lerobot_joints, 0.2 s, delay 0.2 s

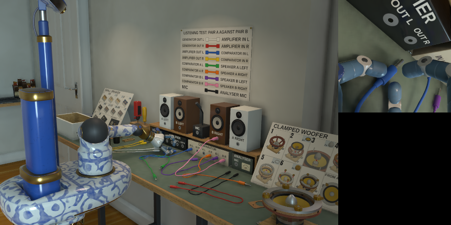R joints -75 106 -89 75 68 33 105, 699 252 24, 79 -33 -52, -11 -90 42, 23, tips 0 -20 133, 17 10 132, -17 10 132. Torso joints 525. Base. Camera -591 -1249 642, 63 75 -20, 77 -64 0
{"j1.pos": -74.9, "j2.pos": 105.5, "j3.pos": -88.5, "j4.pos": 74.5, "j5.pos": 68.2, "j6.pos": 33.2, "j7.pos": 104.6, "grip.pos": 16, "thumb_x.pos": 0.0, "thumb_y.pos": -19.7, "thumb_z.pos": 132.5, "index_x.pos": 16.5, "index_y.pos": 9.7, "index_z.pos": 131.9, "middle_x.pos": -17.1, "middle_y.pos": 10.0, "middle_z.pos": 132.3, "t1.pos": 524.8, "forward.pos": 0.0, "left.pos": 0.0, "turn_left.pos": 0.0}

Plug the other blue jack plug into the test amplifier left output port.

{"j1.pos": -80.1, "j2.pos": 103.6, "j3.pos": -87.7, "j4.pos": 80.1, "j5.pos": 67.8, "j6.pos": 33.8, "j7.pos": 103.2, "grip.pos": 16, "thumb_x.pos": 0.0, "thumb_y.pos": -19.6, "thumb_z.pos": 132.5, "index_x.pos": 16.6, "index_y.pos": 9.7, "index_z.pos": 132.9, "middle_x.pos": -17.4, "middle_y.pos": 10.6, "middle_z.pos": 132.3, "t1.pos": 524.9, "forward.pos": 0.2, "left.pos": 0.0, "turn_left.pos": 0.0}
